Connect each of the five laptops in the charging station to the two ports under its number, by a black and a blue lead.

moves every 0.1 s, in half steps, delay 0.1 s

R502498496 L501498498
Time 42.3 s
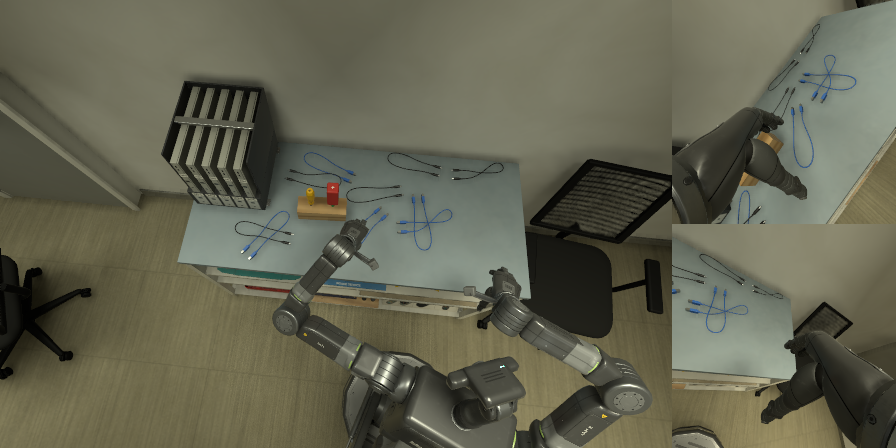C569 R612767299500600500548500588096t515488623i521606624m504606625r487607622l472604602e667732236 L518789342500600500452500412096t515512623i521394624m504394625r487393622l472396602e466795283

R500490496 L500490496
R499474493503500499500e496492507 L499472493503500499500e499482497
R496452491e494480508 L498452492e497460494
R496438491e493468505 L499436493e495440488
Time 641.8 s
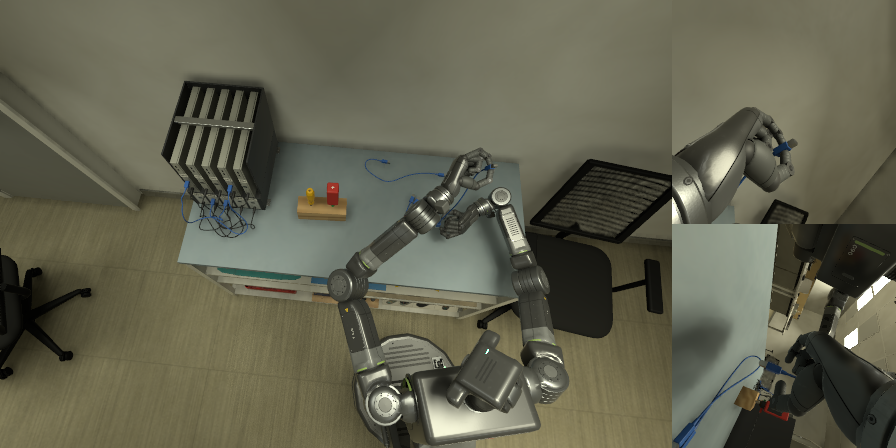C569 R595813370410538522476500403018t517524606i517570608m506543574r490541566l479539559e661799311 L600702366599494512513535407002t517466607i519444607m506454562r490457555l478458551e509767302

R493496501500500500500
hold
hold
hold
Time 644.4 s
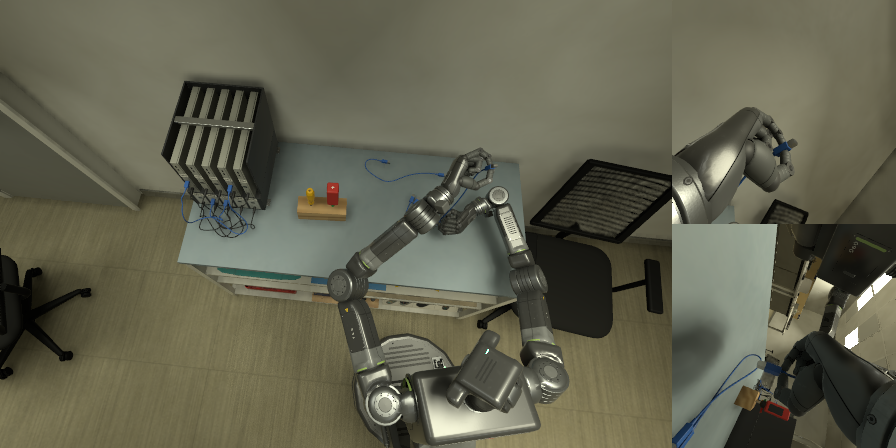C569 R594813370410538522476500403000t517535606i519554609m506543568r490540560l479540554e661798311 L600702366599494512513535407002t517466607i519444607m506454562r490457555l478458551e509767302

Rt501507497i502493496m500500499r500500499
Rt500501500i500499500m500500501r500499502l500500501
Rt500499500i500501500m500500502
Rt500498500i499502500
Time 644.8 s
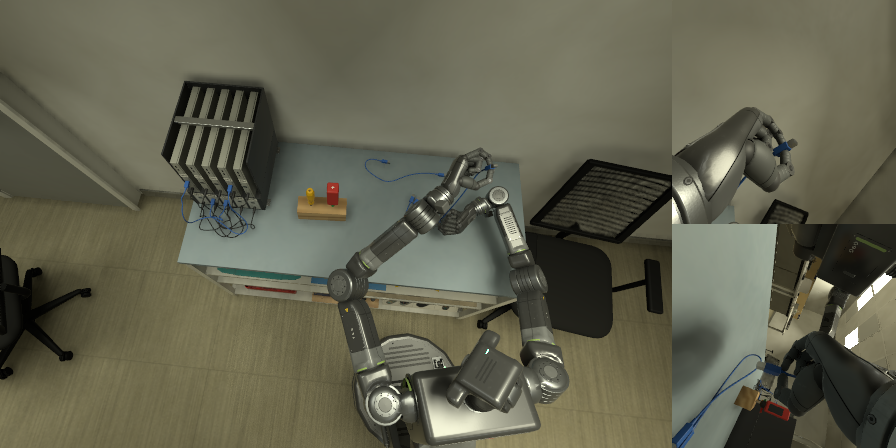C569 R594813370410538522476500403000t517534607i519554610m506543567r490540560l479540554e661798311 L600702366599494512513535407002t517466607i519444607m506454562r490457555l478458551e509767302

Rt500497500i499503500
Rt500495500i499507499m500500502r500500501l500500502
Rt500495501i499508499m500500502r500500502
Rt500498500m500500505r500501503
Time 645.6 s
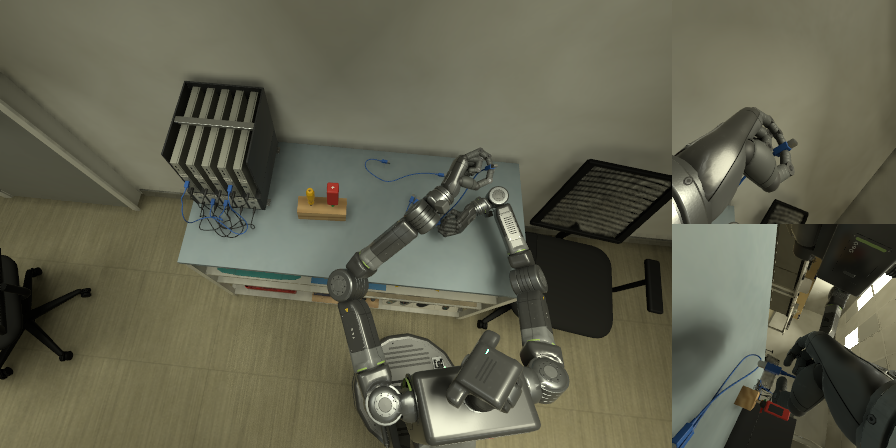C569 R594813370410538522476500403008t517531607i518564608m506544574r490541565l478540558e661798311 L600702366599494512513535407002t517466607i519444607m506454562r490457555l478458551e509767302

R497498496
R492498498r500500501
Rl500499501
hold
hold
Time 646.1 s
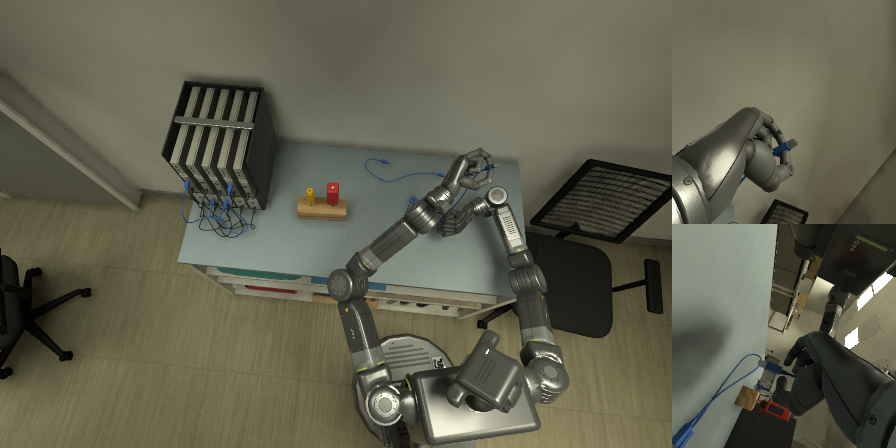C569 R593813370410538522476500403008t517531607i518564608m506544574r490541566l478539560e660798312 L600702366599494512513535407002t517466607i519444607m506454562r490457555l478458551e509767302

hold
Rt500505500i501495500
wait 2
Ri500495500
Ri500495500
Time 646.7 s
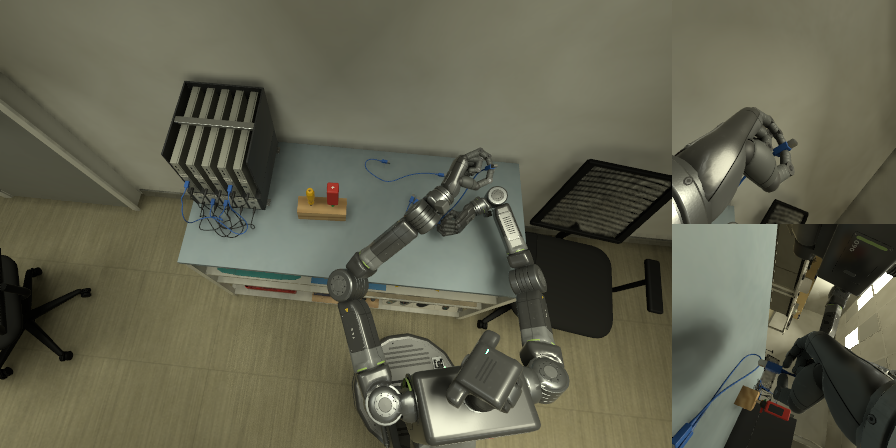C569 R593813370410538522476500403001t517535607i519559608m506544574r490541566l478539560e660798312 L600702366599494512513535407002t517466607i519444607m506454562r490457555l478458551e509767302

Rt500501500i500495500
Rt500502500i501495500
Rt500500499i500498499
Rt501505496i501494496m500500497r500500498l501501498
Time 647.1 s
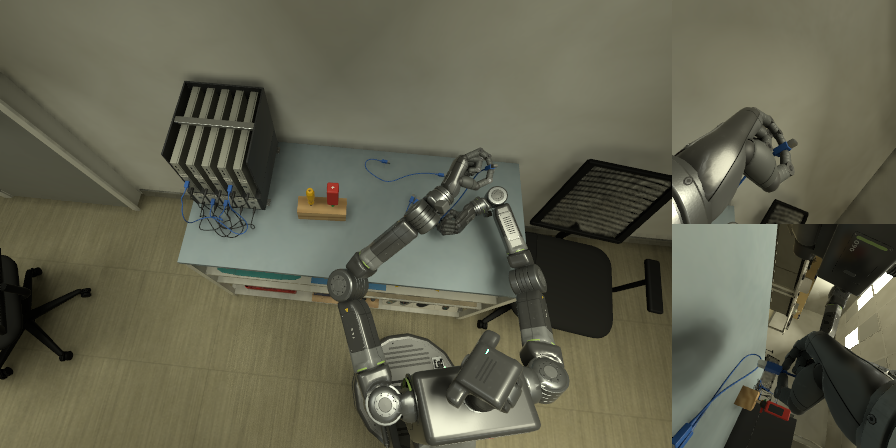C569 R593813370410538522476500403000t517535607i519555609m507544574r490541566l478539560e660798312 L600702366599494512513535407002t517466607i519444607m506454562r490457555l478458551e509767302

Rt501510493i502491493r500500497
Rt501511493i502490493m500500497l501500497
Rt502513494i503488493m500500497r500500497l501500497
Rm500500497r500500497
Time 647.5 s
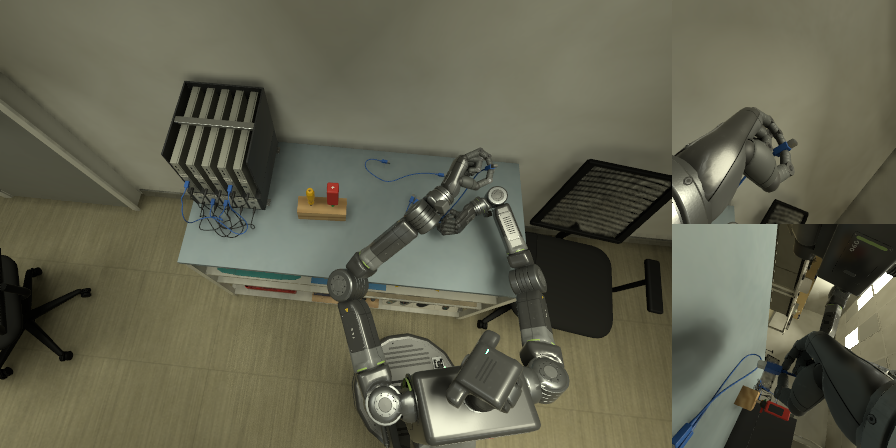C569 R593813370410538522476500403000t517535606i519555609m507544571r490540563l479539557e660798312 L600702366599494512513535407002t517466607i519444607m506454562r490457555l478458551e509767302

Rm500500497l500500498
Ri503488492m500500497r500500497l500500498
R497496496499500497500 L497498496
R498492492494506490500m500500497r500500497l500501498 L486512488499498502500
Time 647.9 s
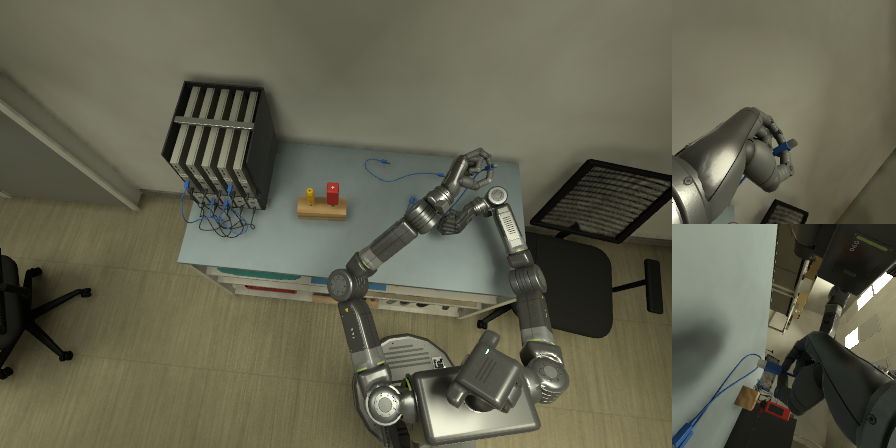C569 R593813370410538522476500403000t518536607i518555609m507544567r490540560l479539554e660798312 L600702366599494512513535407002t517466607i519444607m506454562r490457555l478458551e509767302

R497484485489512483500e525496495 L473528479498498504500
R497478476481520472500m500500497r499501498l500501498 L451554465494496506500
R496472473478522465500 L438570455492494507500e427554470
R495470470475524462500 L427586450491492509500m500501501e418562458
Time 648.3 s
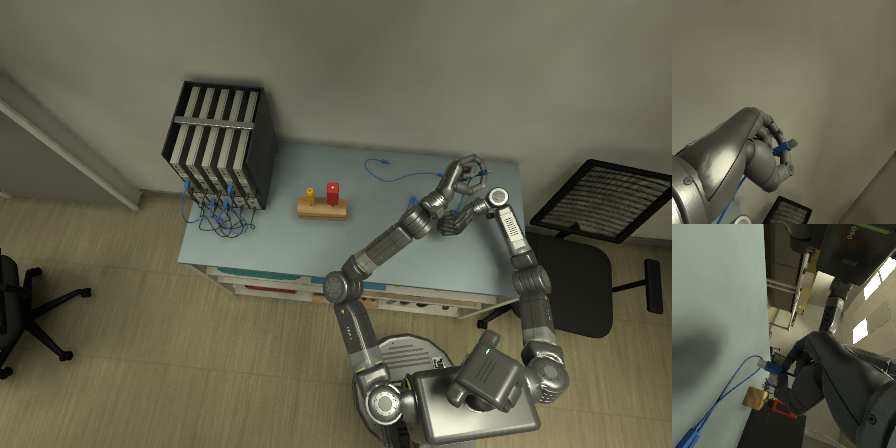C569 R593810367421555526465495406000t518536607i519555609m507544564r490541557l479541552e666797310 L593711361599498515515533407002t517466607i519444607m506454562r490457555l478458551e500774298

R494470472474526464500m500501499r500501499l500501499 L429588451491492509500t501493497i502508495e419560452
R494470472474526464500 L434594453490492510500t501492496i502509494e426558447
R495472475474526464500 L443602458488492510500t501490496i502510494e433558444
R495470475475524462500t501512493r500502499 L451608465487490511500t500489495i501511493e440556443
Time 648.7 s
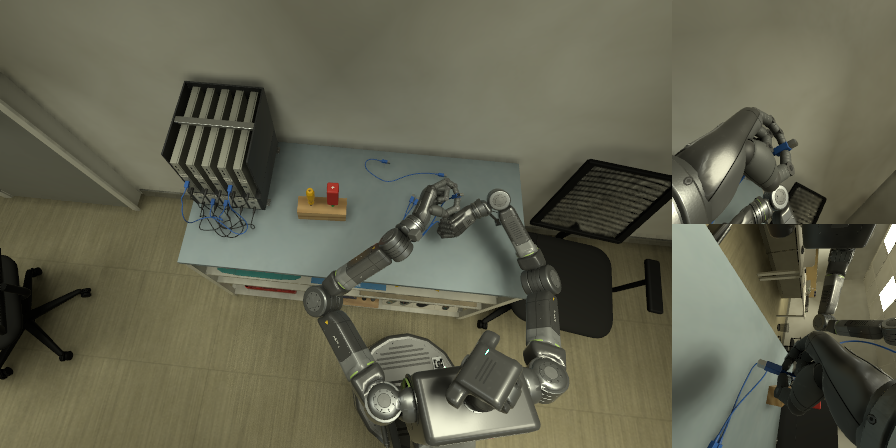C569 R593806363441576527448490415000t518536607i519555609m507545563r490542556l478542551e669792311 L580730352598505521519527406001t518466607i520444607m506455563r490457555l478458551e486786289

R494474474475524462500 L456612467487490511500t501488495i501512492e447554442
R494474474473526461500 L463616471486490513500e456554442
R494472474472526463500 L468614476488490514500e463550442
R495472475472526463500 L468606483495488522500e465532447
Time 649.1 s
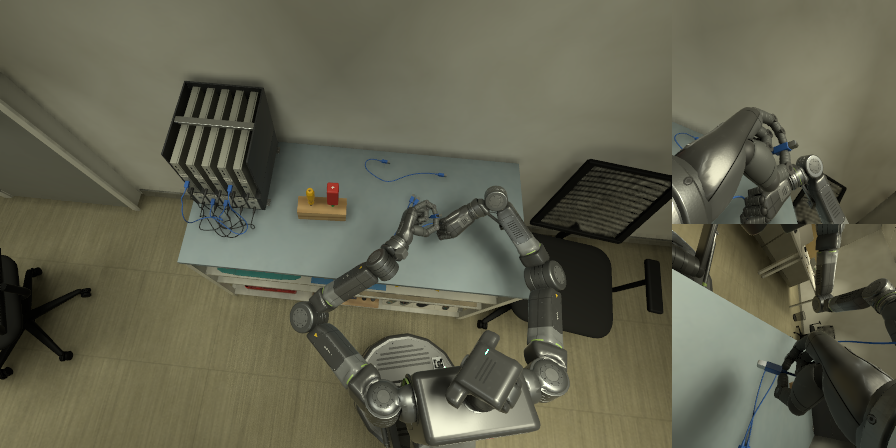C569 R593803358464591521435492425000t517536607i519555609m507545563r490543556l478542551e668784313 L573749348596513526523521405001t517466607i519444607m506455563r490457555l478458551e477796278

R494476472475526462500 L466588491504488534500t502491496i502509493
R493488453476524464500 L467548503518488546500t501495498i501505496m500499499
R491502427480520469500 L472504514531492553500
R492522400485512481500 L477470522538494557500i499506496
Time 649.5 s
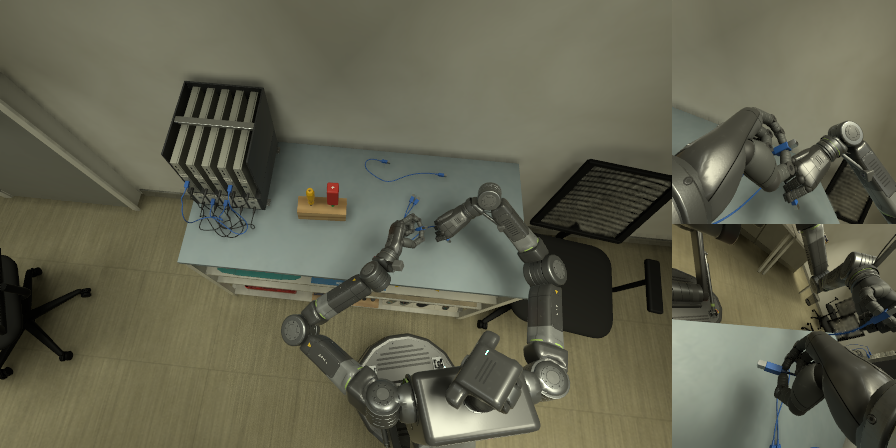C569 R592800351489599509422498437000t517536607i519555609m507545563r490543556l478542551e665780315 L566764347588532535525532409001t518466607i520444607m506455562r490457555l478458551e471795272

R493538385494506490500e545534479 L480458525540496557500
R495538400498502499500e546532477 L481454524538494557500
R496528423 L481454524540494557500
R499514456 L481454524540496557500m500501501
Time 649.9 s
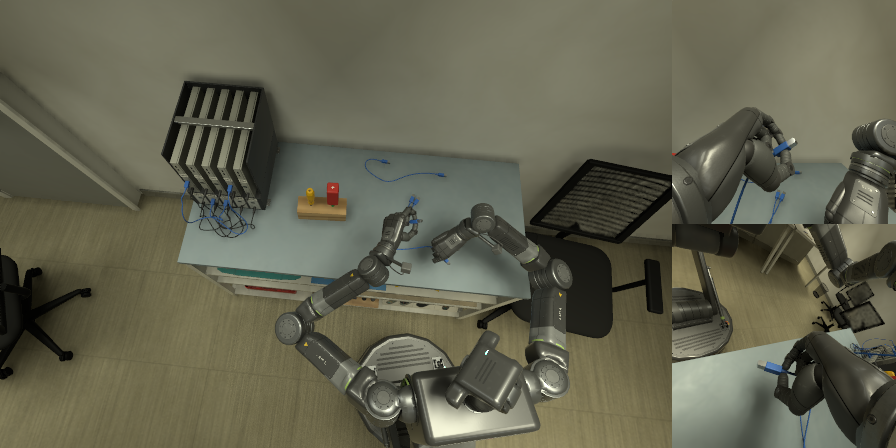C569 R591806332497600506419501441000t517536607i519555609m507545563r490543556l478542551e673785311 L561758353570552549510561421002t518466607i519444607m506454562r490457555l478458551e469783274

L481458524537496554500
L483464518531496544500
L489474512525496534500
R501498498 L494484506515498519500
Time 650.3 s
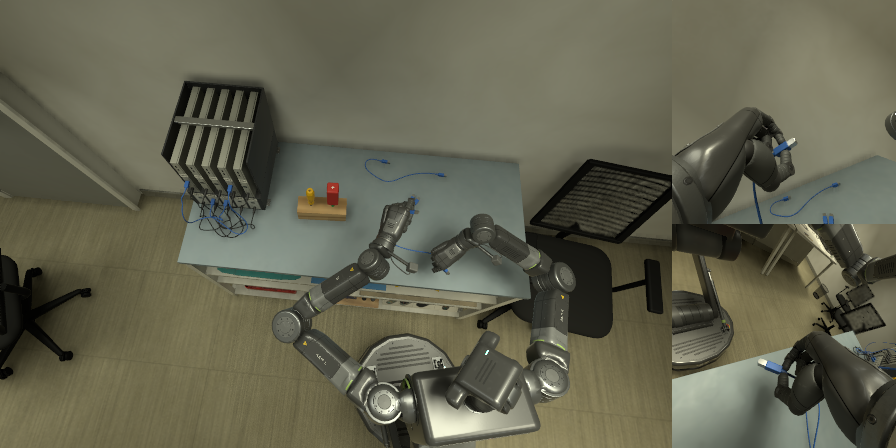C569 R591807328496600506419500441000t517537606i519553607m507545563r490543556l478542551e674786311 L557751358550559563489577437001t518466607i519444607m506455563r490457555l478458551e468774275

hold
Lt500495498
hold
hold
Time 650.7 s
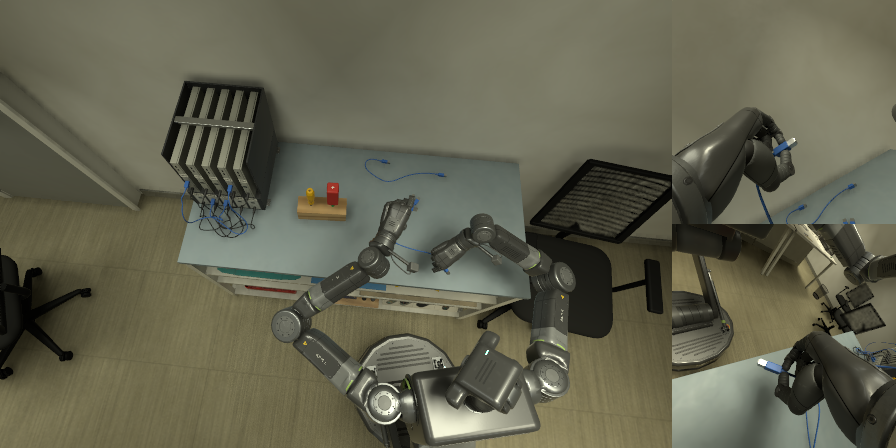C569 R591807328496600505419500441000t517537606i519553607m507545563r490543556l478542551e674786311 L556750359547559566485579440001t518466607i519444607m506455563r490457555l478458551e468774275

hold
hold
R503498499 L504498497
L505498498
hold
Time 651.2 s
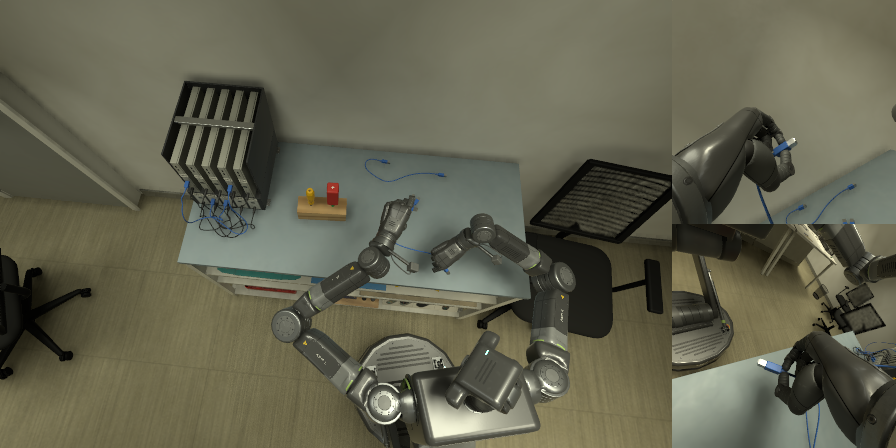C569 R591807329496600506419500441000t517537606i519553607m507545563r490543556l478542551e674786311 L557750359547559566485579440001t518466607i519444607m506455563r490457555l478458551e469774275

hold
hold
hold
B500501500
B500504500
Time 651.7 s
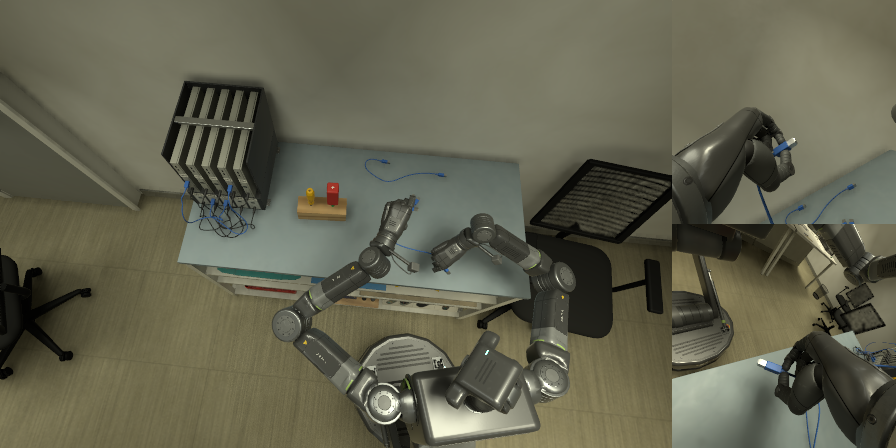C569 R591807329496600506419500441000t517537606i519553607m507545563r490543556l478542551e674786310 L557750359547559566485579440001t518466607i519444607m506455563r490457555l478458551e469774275

B501509499
B502514498
B502519497
B503524497
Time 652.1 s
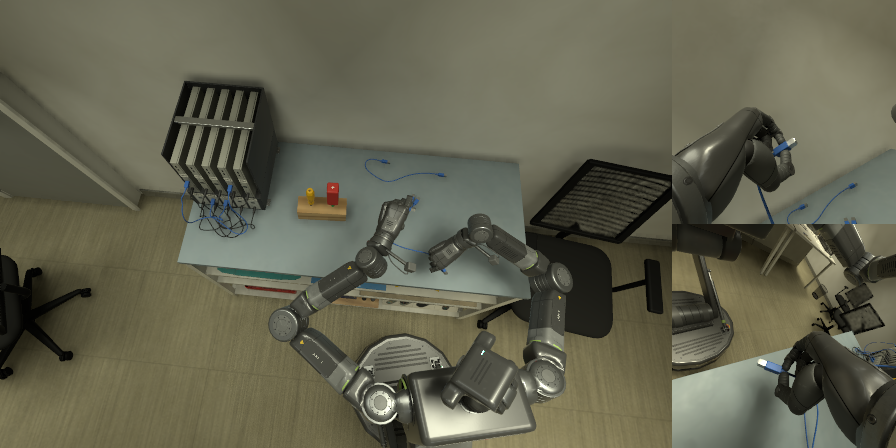C569 R586808329496600505419500441000t517537606i519553607m507545563r490543556l478542551e669786310 L552750359547559566484579440001t518466607i519444607m506455563r490457555l478458551e464774276

B503528496
B504532495
B504537494
B505542494
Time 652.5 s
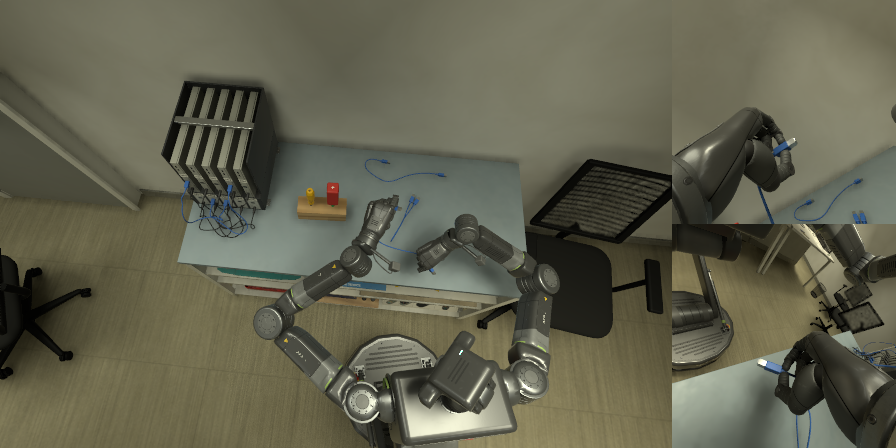C569 R573808328496600506418500443000t517537606i519553607m507545563r490543556l478542551e658786309 L540750359548559565483579441001t518466607i519444607m506455563r490457555l478458551e451774277

B505546494
B506549494
B507553493
B507556492
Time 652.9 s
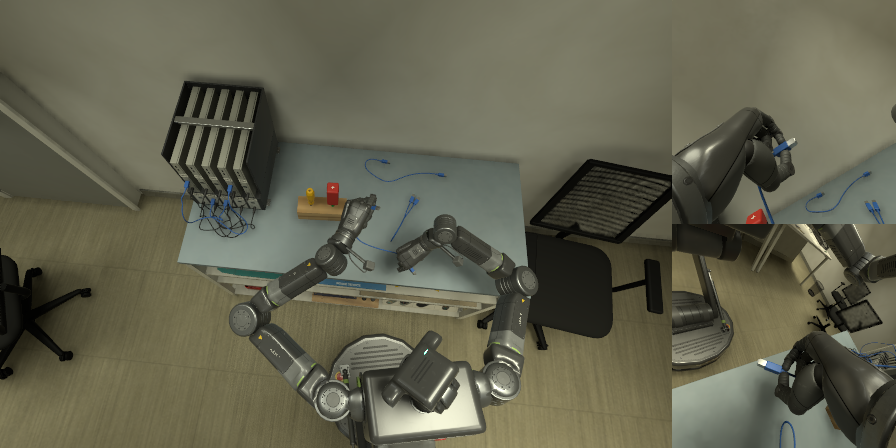C569 R554807329496600506417500444000t517537606i519553607m507545563r490543556l478542551e639786307 L521750360549559564482579441001t518466607i519444607m506455563r490457555l478458551e432774280

B507559491
B507564491
B508566491
B508568491
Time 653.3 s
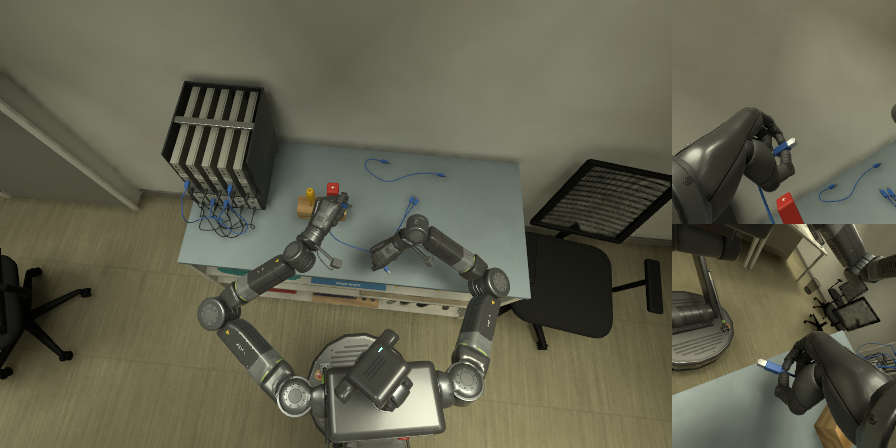C569 R533807329496600506416500446000t517537606i519553607m507545563r490543556l478542551e615786306 L501750361551559563481579441001t518466607i519444607m506455563r490457555l478458551e408774284

B509569490
B509572490
B509573489
B509575489
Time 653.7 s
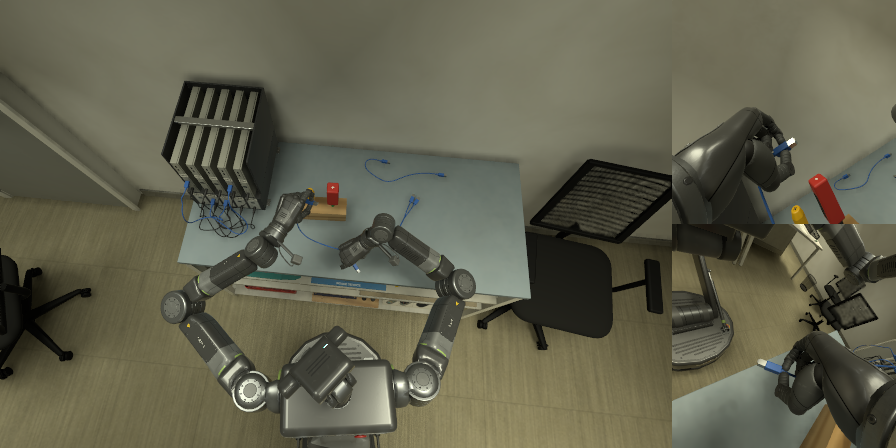C569 R503808331496600506414500449000t517537606i519553607m507545563r490543556l478542551e588786305 L472750365553559561479579442001t518466607i519444607m506455563r490457555l478458551e380774289

B509574490
B509575490
B509576489
B509576489
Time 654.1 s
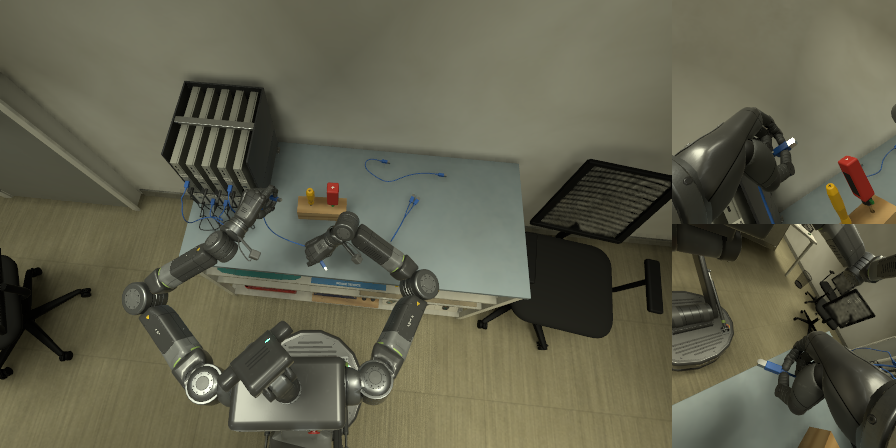C569 R479807333497600506413500451000t517537606i519553607m507545563r490543556l478542551e559786305 L449750367554559560477579443001t518466607i519444607m506455563r490457555l478458551e351774295

B509576490
B509575490
B509572490
B509571490
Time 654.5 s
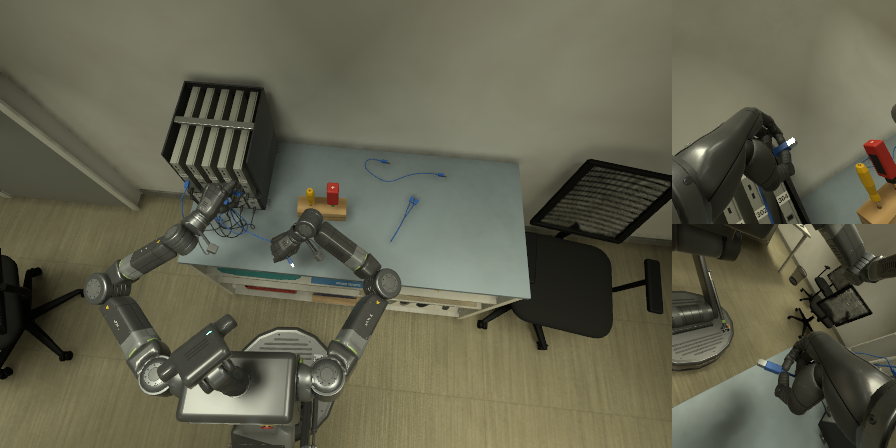C569 R451807336497600506411500454000t517537606i519553607m507545563r490543556l478542551e530786306 L421750371556559558476579443001t518466607i519444607m506455563r490457555l478458551e322774302

B509569490
B508568490
B508566490
B507562491
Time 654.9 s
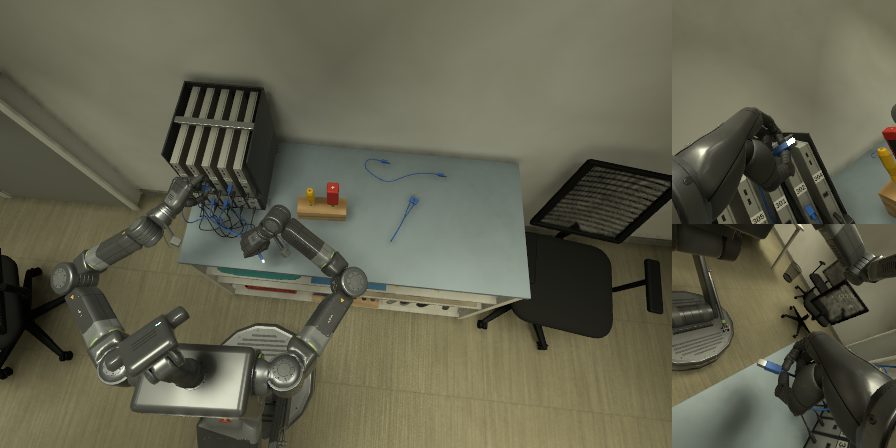C569 R423807341497600506410500457000t517537606i519553607m507545563r490543556l478542551e504786307 L394750377558559556474579444001t518466607i519444607m506455563r490457555l478458551e296774310

B507559492
B507555493
B506552493
B506549493
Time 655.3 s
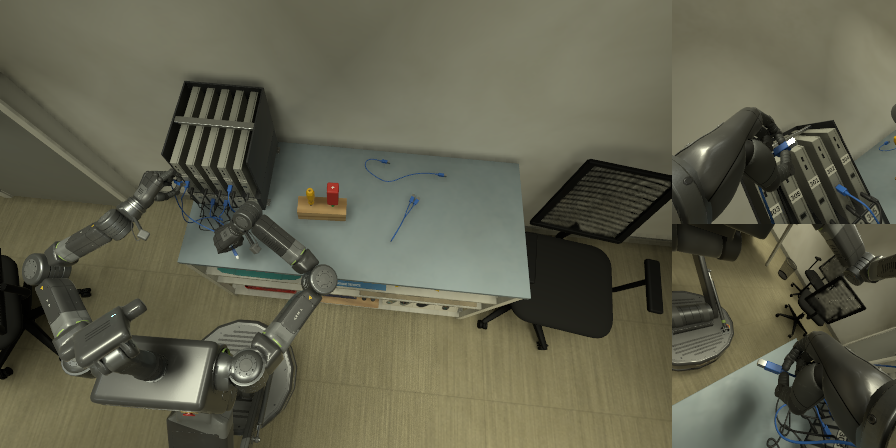C569 R405807344497600506409500458000t517537606i519553607m507545563r490543556l478542551e483786309 L377750380559559555473579445001t518466607i519444607m506455563r490457555l478458551e274774316

B505545493
B505540494
B504537495
B504532496
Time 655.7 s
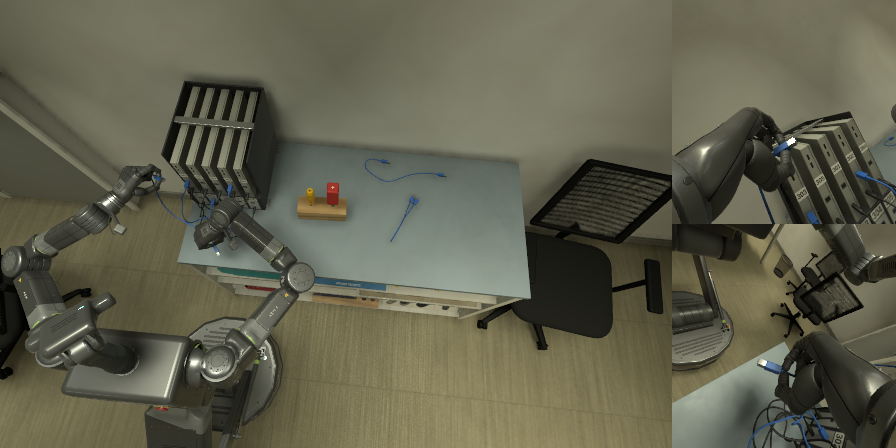C569 R389807347497600506408500460000t517537606i519553607m507545563r490543556l478542551e467786311 L362750384560559554472579445001t518466607i519444607m506455563r490457555l478458551e258774322

B503528496
B503523497
B502518497
B501513498
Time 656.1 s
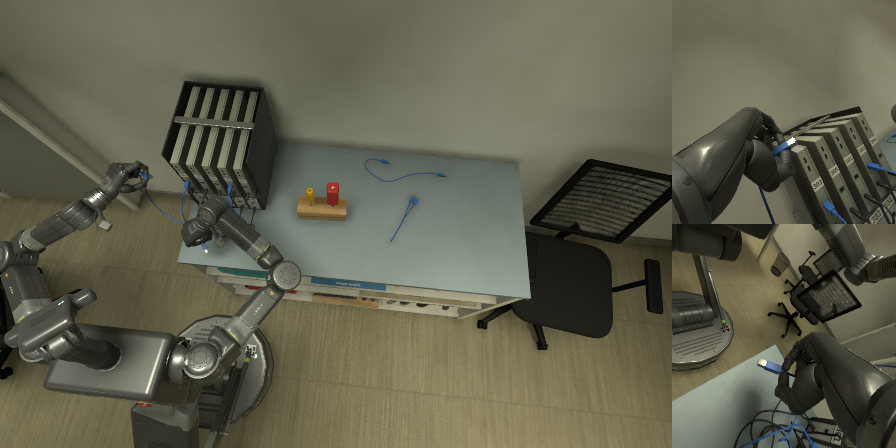C569 R380807349497600506408500461000t517537606i519553607m507545563r490543556l478542551e457786312 L354750386561559553472579445001t518466607i519444607m506455563r490457555l478458551e249774325

B501508499
hold
hold
hold
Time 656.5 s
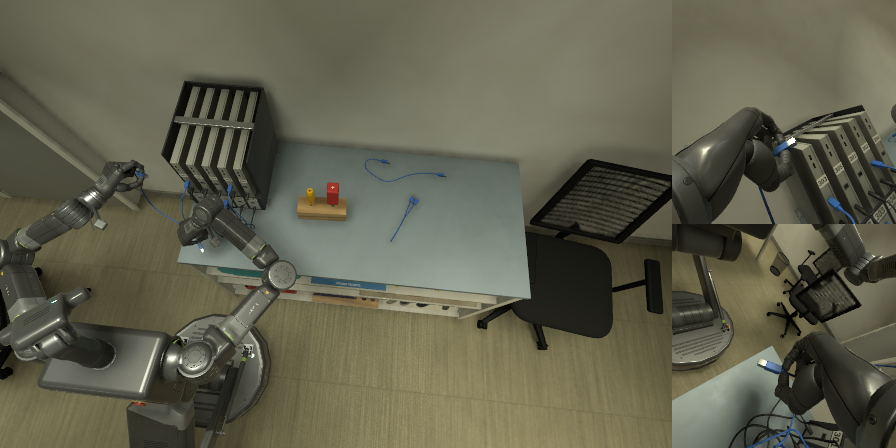C569 R379808349497600506408500461000t517537606i519553607m507545563r490543556l478542551e455786312 L352750386561559553471579446001t518466607i519444607m506455563r490457555l478458551e247774326

hold
hold
hold
hold
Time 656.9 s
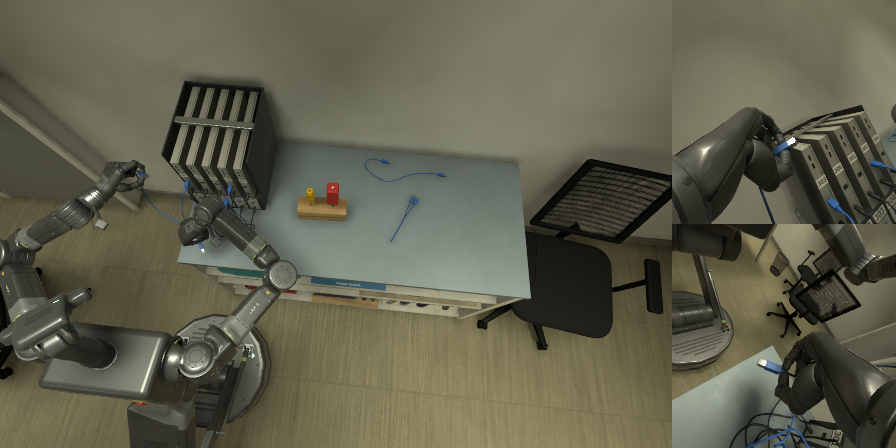C569 R379807349497600506408500461000t517537606i519553607m507545563r490543556l478542551e456786312 L352750386561559553471579446001t518466607i519444607m506455563r490457555l478458551e247774325

hold
R515496497496514503500 L520510497495494493500
R531492496492528507500 L540522494491488484500
R555490495487548511500 L570542492483480468500t499494498
R570488497486560513500 L589550491479472459500t499495498
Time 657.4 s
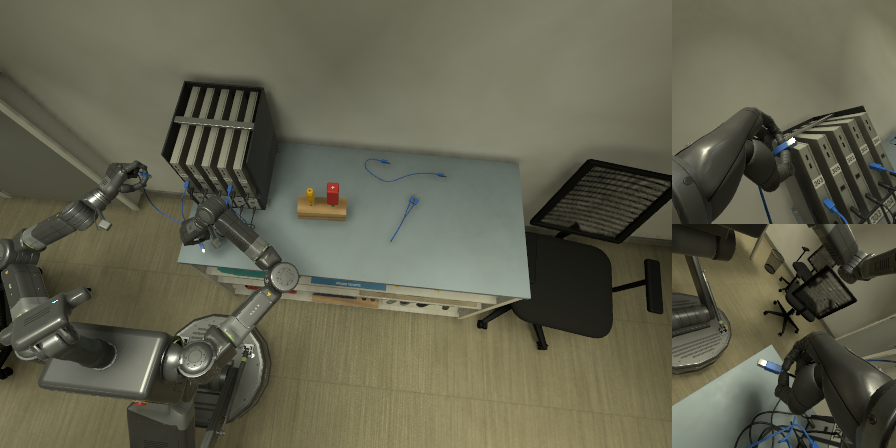C569 R382807349495600503404496472000t517537606i519553607m507545563r490543556l478542551e461787307 L357753386562557554479578441001t518466607i519444607m506455563r490457555l478458551e255781329

R575488495484566514500 L600558490475468453500e639606536
R578486494483568516500 L603560489475466450500t500493497i502508495e654600521
R576484493483570516500 L601562488474466452500t500492496i502509494e658592505
R574484492483570516500 L594558489474468455500t501490496i502510494e653580489
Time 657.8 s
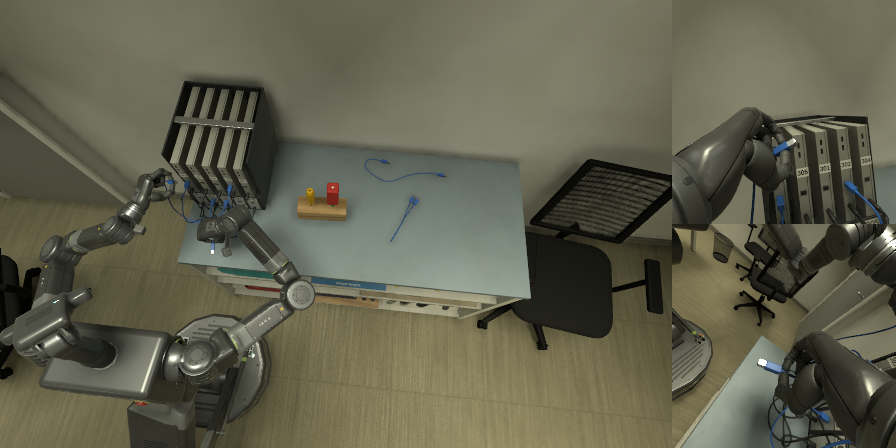C569 R398804348484599496404485522000t517537606i519553607m507545563r490543556l478542551e475787291 L378766385567545559520565427001t517466607i519444607m506455563r490457555l478458551e282801334

R569486494481568515500 L576544489481474463500t501489495i502511493e625558483
R565488496478566516500 L554532493487480473500t501491496i502510494e588536484
R556490501475566516500 L525518495494488486500t500495498i501507496m500499499
R548492503473564517500 Li501506496
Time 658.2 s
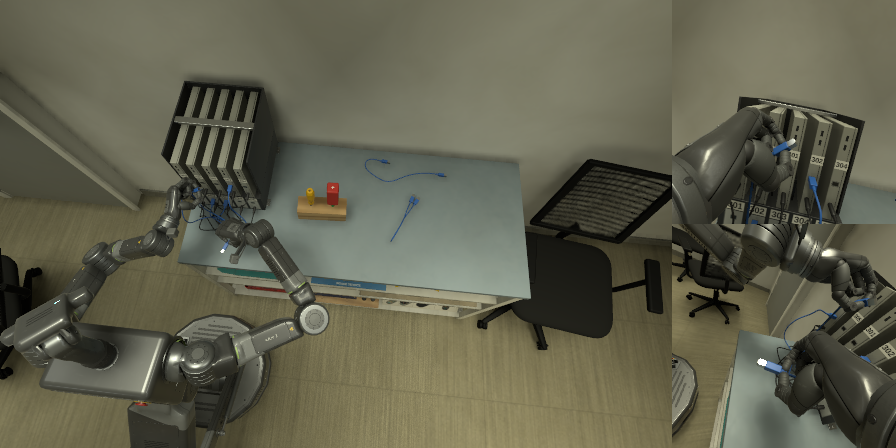C569 R409802347473596493421482559000t517537606i519553607m507545563r490543556l478542551e483783275 L390772384566539564541552426001t517466607i519444607m506455563r490457555l478458551e301809331

R542494507467562519500
R536496508465560522500 L498498499
R528498511463558523500
R523500512462558525500
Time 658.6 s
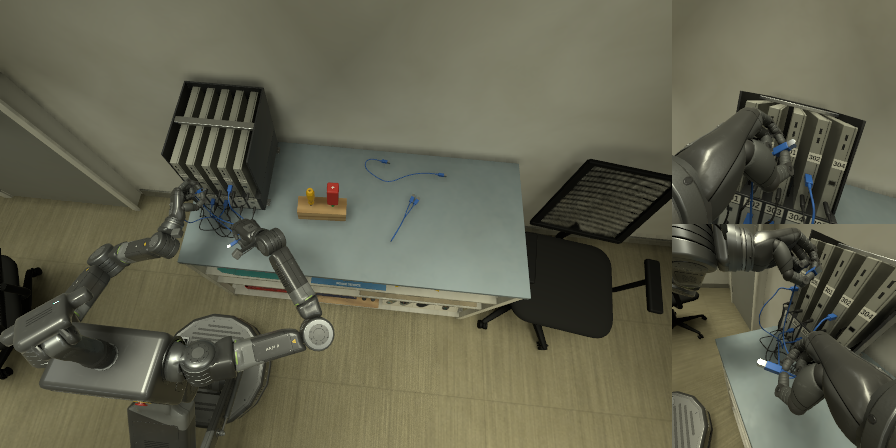C569 R417802348456589487454490588000t517537606i519553607m507545563r490543556l478542551e486780267 L390773384566538565543552426002t517466607i519444607m506454562r490457555l478458551e301809331

R515502515459554526500
R509504516458554527500e502490496
R502506517457550529500
R499506520456550531500
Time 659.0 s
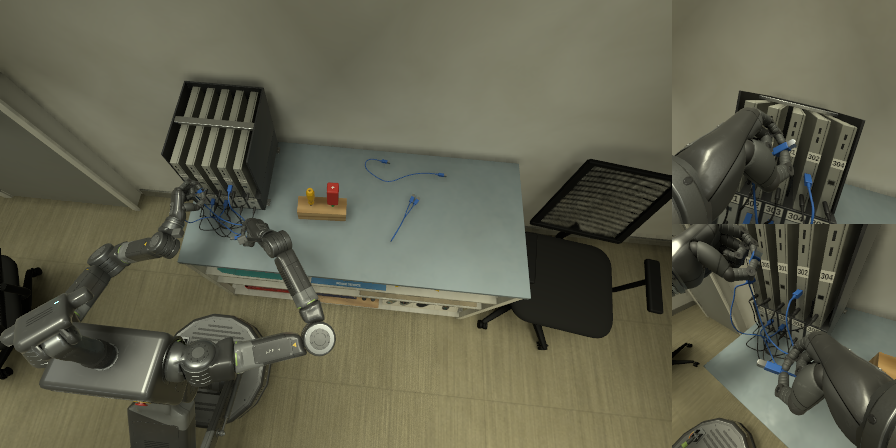C569 R419802351436576484488511599000t517537606i519553607m507545563r490543556l478542551e487779266 L390773384566538565542552426002t517466607i519444607m506454562r490457555l478458551e301809331

R492508519455548533500 L496496498
R487508520454546535500
R482510520454544535500
R477512522453542536500
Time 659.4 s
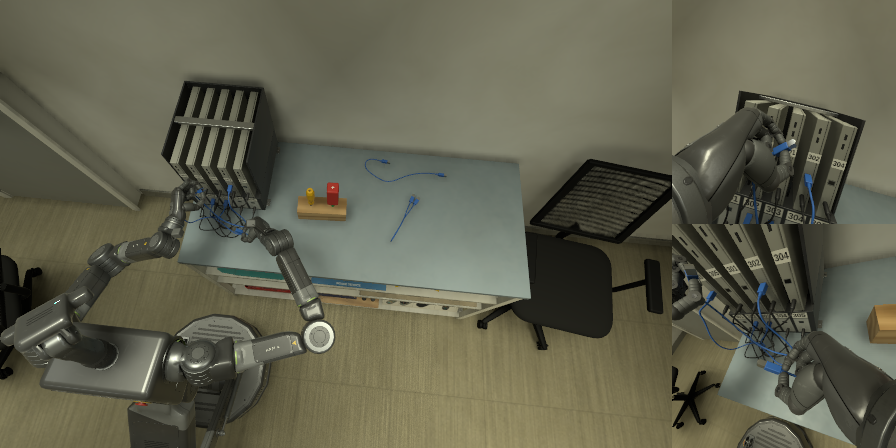C569 R417803355417555487512540591000t517537606i519553607m507545563r490543556l478542551e486780268 L390773384566538565542552426002t517466607i519444607m506454562r490457555l478458551e301809331

R473514522454542539500
R472514523454542539500
R470514522454540539500
R470512522454540539500
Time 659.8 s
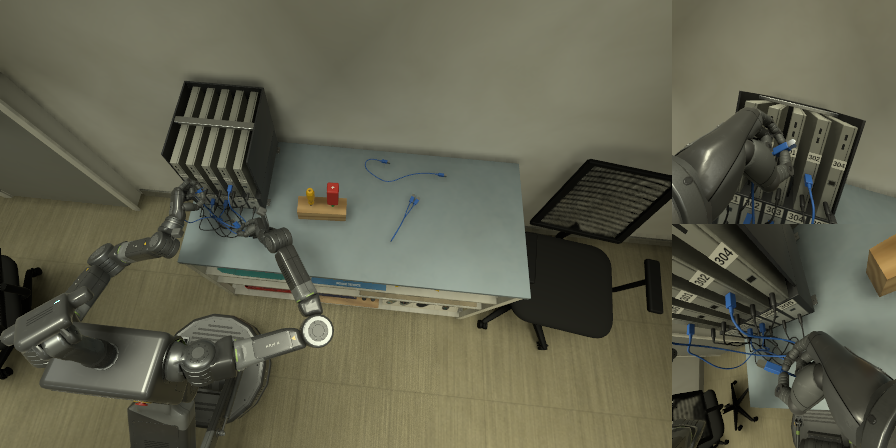C569 R412805360404530499521569569000t517537606i519553607m507545563r490543556l478542551e485783272 L390773384566538565542552426002t517466607i519444607m506454562r490457555l478458551e301809331

R468512522454540539500
R469512520454542539500
R467512519454542539500
R466512521453542541500e492508514
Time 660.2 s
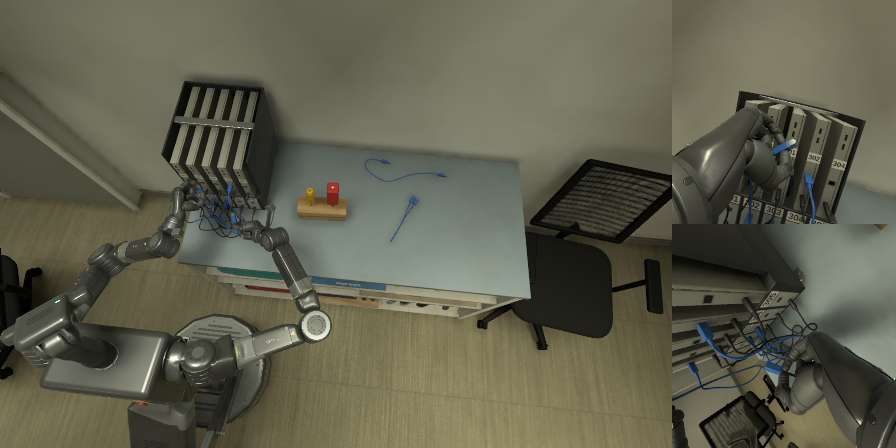C569 R406807366402507520514591540000t517537606i519553607m507545563r490543556l478542551e483786275 L390773384566538565542552426002t517466607i519444607m506454562r490457555l478458551e301809331

R467516523453540541500
R467524528457538538500
R476544532466530530500
R484560539478522520500
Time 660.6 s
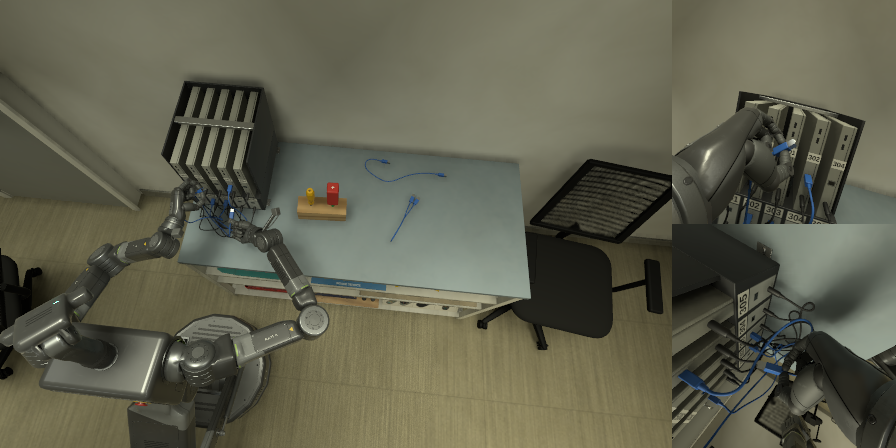C569 R401811372411492545496599510000t517538606i519553607m507545563r490543556l478542551e481789279 L390773384566538565542552426002t517466607i519444607m506454562r490457555l478458551e301809331

R494568540488512510500
R498560538
R501542532 Lt501495498
R500522525500500500500
